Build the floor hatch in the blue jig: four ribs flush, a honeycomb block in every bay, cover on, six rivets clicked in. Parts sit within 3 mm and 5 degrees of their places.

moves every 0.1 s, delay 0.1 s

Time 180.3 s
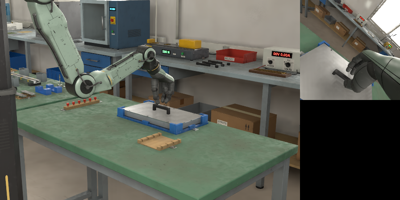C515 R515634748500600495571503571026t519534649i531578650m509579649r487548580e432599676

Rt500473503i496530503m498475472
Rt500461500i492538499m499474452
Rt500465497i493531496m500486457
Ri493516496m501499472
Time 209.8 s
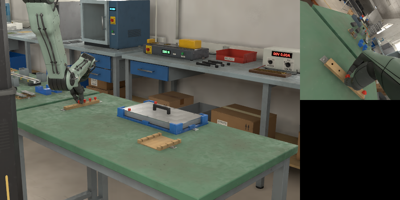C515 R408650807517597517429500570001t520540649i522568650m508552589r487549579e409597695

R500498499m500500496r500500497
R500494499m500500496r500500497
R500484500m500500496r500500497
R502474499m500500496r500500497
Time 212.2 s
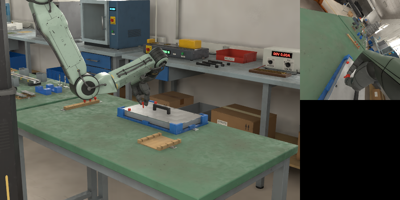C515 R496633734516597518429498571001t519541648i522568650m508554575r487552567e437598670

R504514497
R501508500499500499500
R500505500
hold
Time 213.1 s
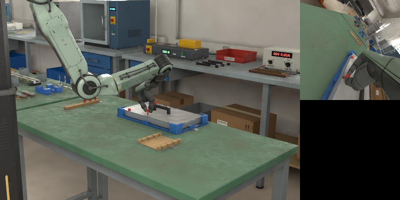C515 R499640732517597517429500571001t519541648i522568650m508554575r487552567e438598669

hold
hold
R500500501502500500500
R501500502505500500500
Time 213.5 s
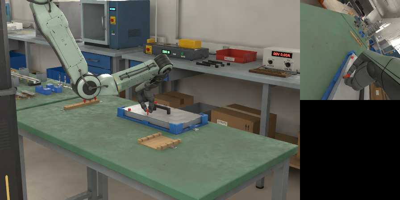C515 R499640732517597517429500571001t520541648i522568650m508554575r487552567e438598669

R501501501506500501500
R501502499506500501500
R501503498505500501500
R500503499504500500500
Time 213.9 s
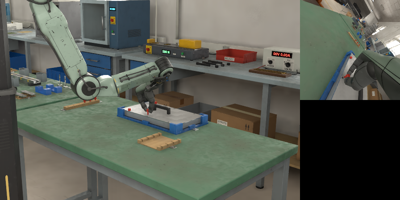C515 R500640733516596525429494570001t520541648i522568650m508554575r487552567e438598667

R500503499503500500500
R500504499
R500504500
R500504500
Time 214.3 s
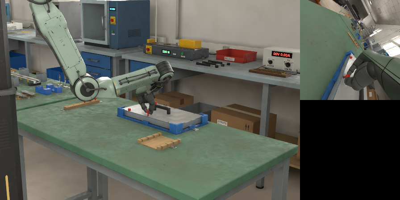C515 R500642732515594529429490570001t520541648i522568650m508554575r487552567e437599666

R500505500
R500500500
hold
hold
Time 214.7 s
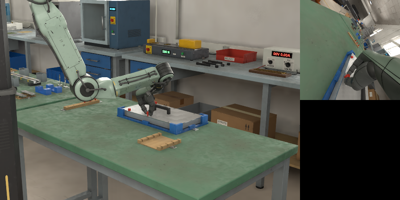C515 R500643732515595529429490570001t520541648i522568650m508554575r487552567e437599666

hold
hold
hold
hold
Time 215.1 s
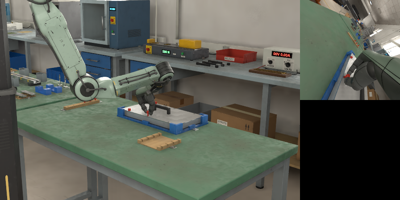C515 R500642732515594529429490570001t520541648i522568650m508554575r487552567e437599666

R500499500
R500498500
hold
R500499499
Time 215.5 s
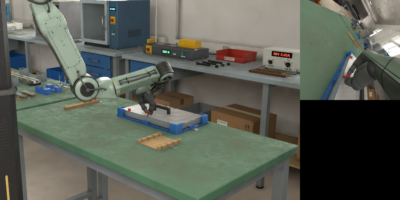C515 R500642732515594529429490570001t520541648i522568650m508554575r487552567e437599666

hold
R500500499
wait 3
R500501500
R500502500
R500503500
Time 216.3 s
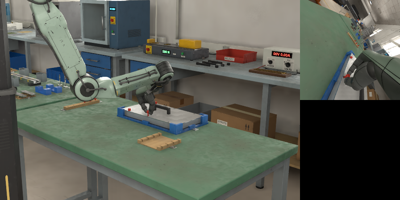C515 R500642732515594529429490570001t520541648i522568650m508554575r487552567e437599666

R500503500
R500503500t501513496
R500503500
R500503500
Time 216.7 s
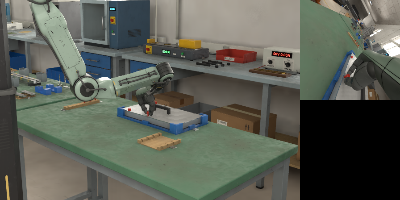C515 R500643732515595529429490570001t520541648i522568650m508554575r487552567e437599666

R501503500
R500500500
hold
hold
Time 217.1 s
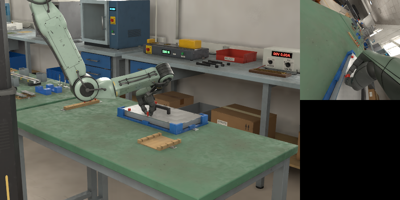C515 R500643732516595529429490570001t520541648i522568650m508554575r487552567e437599666

hold
hold
hold
Rt502510497i502489496
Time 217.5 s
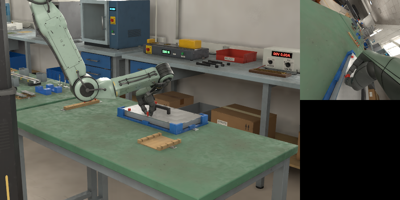C515 R500643732515595529429490570001t520541648i522568650m508554575r487552567e437599666

R501500500t501504499i501496499
Rt500499500i500501500
hold
Rt500499500
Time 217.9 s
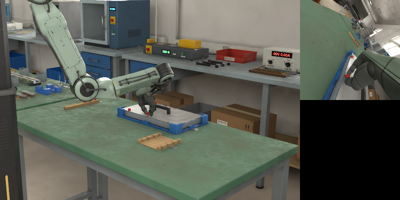C515 R500643732515594529429490570002t520540648i522569650m508554575r487552567e437599666

Rt500499500i500500499
Rt500497500i500502500
Rt500494500i499507500m500500502r500499503
Rt500493500i499507500m500496505r500498506
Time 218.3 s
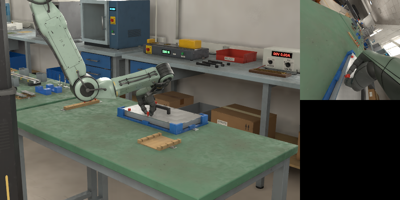C515 R500643732516594529429490570004t520539648i522571650m508554575r487552567e437599666

Rt500493501m500500507r500499506
R500499500m500498506r500499507
R500493500t501496501m500501507r500499506
R500486500t501499500m500500506r500498505
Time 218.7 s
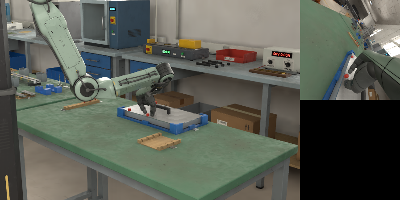C515 R500643732516594529429490570014t519532649i521578650m508552582r487550574e437599666

R502486499494500501500t500503500m500501505r500499503
R504492499488499503500t500504500
R506497499485499503500t500504500
R507500498483500503500
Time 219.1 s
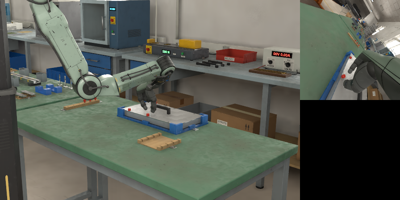C515 R501638731514597521429495570013t520533649i521578650m508552589r487548579e440597668

R507500498482501503500
R506500498483501503500
R504502498489501502500
R501504499
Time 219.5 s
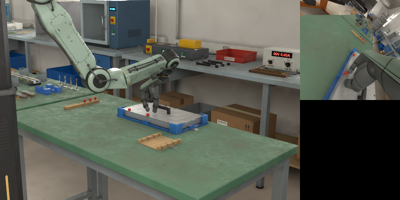C515 R503639729509599495429510570011t520535649i521578650m508553589r487548579e448592676

R500506500
R500507500
R500507500
R500509500
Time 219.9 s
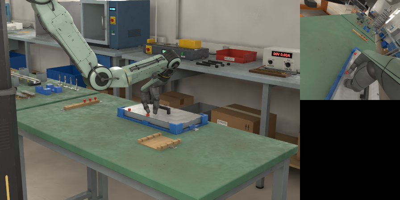C515 R504640729508599492430511570010t520535649i521577649m508553589r487548579e449591677

R501511499
R501513499i499503502
R501514498
R502516498
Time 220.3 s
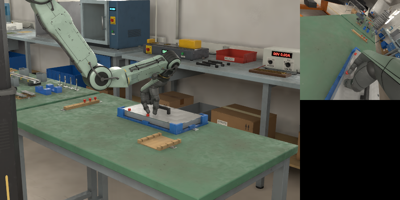C515 R503641729508599493429510570009t520535649i521574649m508553589r487548579e449591677

Ri499506502
Ri498508503
hold
Ri498509503
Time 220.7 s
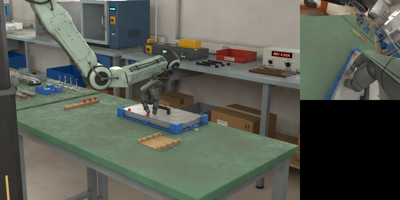C515 R503641729507600493429510570008t520535649i521573649m508553589r487548579e449591677

R503516498i498510502
R505508501t500497500i498515502
R506498506t499494500i497518501
R496489520500500498500i497518501m500500501
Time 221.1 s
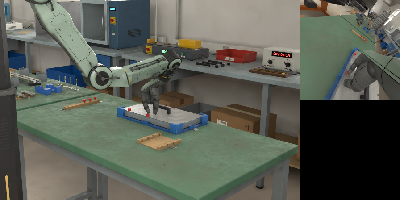C515 R504640729507599492429510570012t520534649i521577651m508553589r487548579e450591677

R479481534502500498500t500497500i499509500
R463484540503499498500i500496499
R453493541504499498500i501492499
R451499541504500499500i501493499
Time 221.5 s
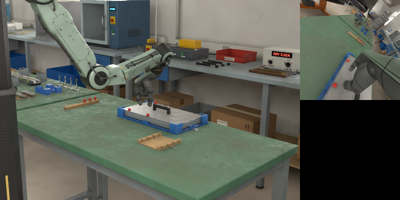C515 R493635744509599495429510570022t519530649i519588651m508553590r487548579e446591681

R452501541504500499500
R452501541504500499500i500498500
R450501542505500499500
R450500542505500499500
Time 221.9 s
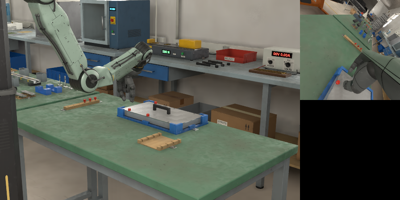C515 R472635763512599500429508570019t519529649i520583650m508553590r487548579e434595685

R450500541505499499500
R452500541505499500500
R452501542505500500500
R451500542505500499500
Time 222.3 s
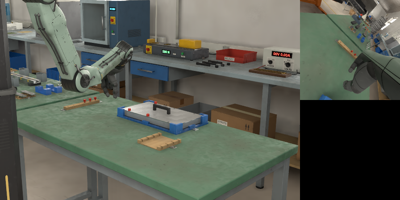C515 R451635782513599506429505570019t519530649i520583650m508553590r487548579e425596689

R451500542505500499500
R451500542505500499500
R451500542505500499500
R454504540505500500500
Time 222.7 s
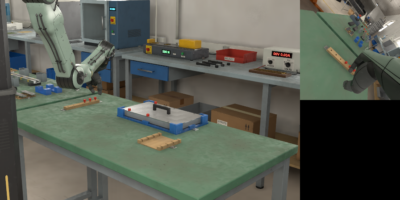C515 R429635800516598512429503570019t519530649i520583650m508553590r487548579e418595696

R459508536505500500500
R473513523
R489516510
R498514502
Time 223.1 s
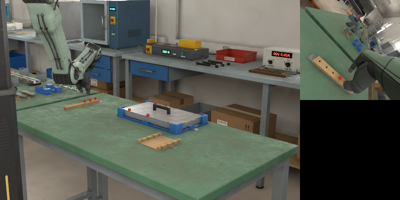C515 R414639813516597516429501570019t519530649i520583650m508553590r487548579e412592703

R501508500501500500500
R501504500
hold
hold
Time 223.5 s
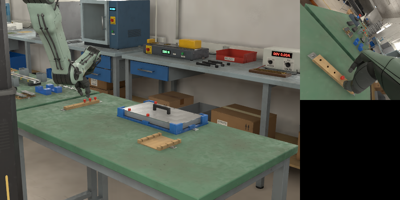C515 R414642814516597517429500570019t519530649i520583650m508553590r487548579e412592703

hold
hold
hold
R500505499t500502500i500497500
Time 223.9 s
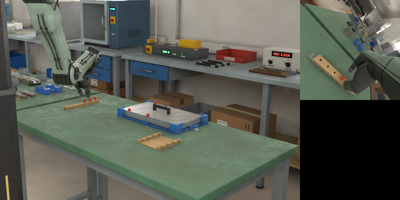C515 R414642814516597517429500570019t519530649i520583650m508553590r487548579e412592703

R501510498t500505500i501494500
R501514498t500505500i501494500
R501514499t500505500i501494500
R500511500t500505500i501494500
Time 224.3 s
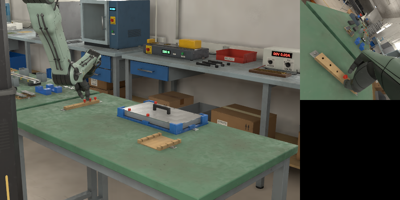C515 R414647813516597517429500570012t520534649i521577650m508553590r487548579e412593702

R500507500t500504500i501494500
Rt500505500i501494500
R500501500t500505500i500494500
Rt499505500i500494500
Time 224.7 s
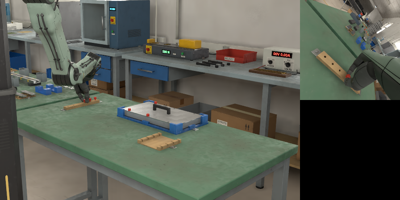C515 R414650813516597517429500570003t520539649i522571651m508553590r487548579e412593702

Rt500503499i500496499
Rt501508497i502491496m500500497r500500498
Rt502513495i503486494m500499496r500500496
Rt502514495
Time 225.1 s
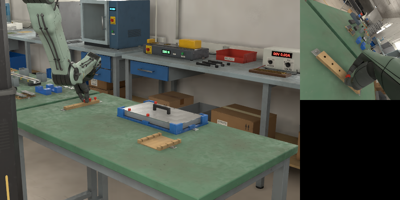C515 R414650813516597517429500570001t519541649i522569650m508553588r487549578e412593702

Ri502486495m500500496r500500496
R500498499t501513496m500500496r500500497
R500494500m500500496r500500497
R501485500m500500496r500501497
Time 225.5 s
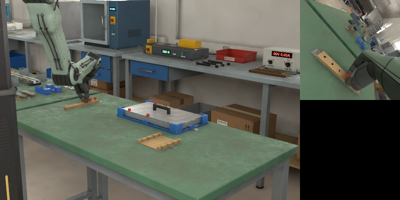C515 R414649813516597517429500570000t520542648i522569650m508552583r487549574e412593702

R503475499
R511465495500501500500m500500496r500501497
R523461491500503500500
R538472484500505500500m500501497r500501497
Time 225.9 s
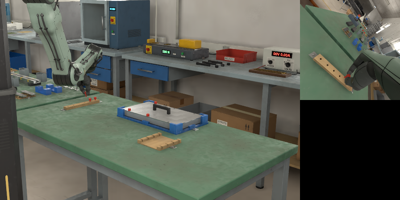C515 R418637812517597517430500571000t519541648i522569650m508552579r487550570e413593701

R551488479500507500500
R557497477499507500500
R558500477499507500500m500501499r500501499
R557501477499508500500
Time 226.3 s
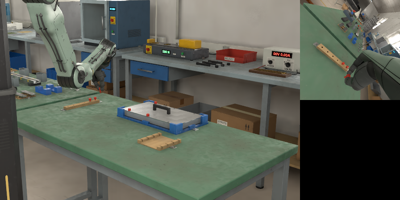C515 R440631803518597516437499578000t519541648i522569650m508553577r487551568e419594697

R556501477499508500500
R556500477500507499500
R557500477500507499500
R557500477499508500500
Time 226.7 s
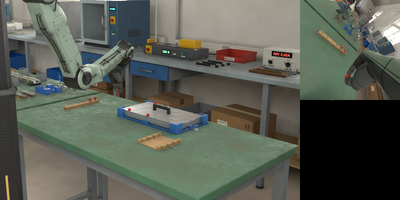C515 R465632792520597513446499584001t519541648i522569650m508554576r487551567e427595692

R557500477499508499500
R556500477500508499500
R556499477500507499500
R556500477500507500500
